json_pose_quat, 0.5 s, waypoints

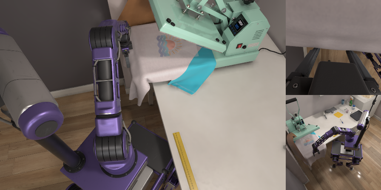R 516 327 63, 0 -1 -100, -70 -71 1, 70. Camera -109 -265 1033, 42 33 -85, 55 -83 -6
{"arm": {"position": [0.516, 0.327, 0.063], "rotation": [0.005, 0.925, -0.380, 0.001], "gripper": 0.070}}

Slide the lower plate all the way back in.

{"arm": {"position": [0.524, 0.320, 0.064], "rotation": [0.005, 0.925, -0.379, 0.004]}}
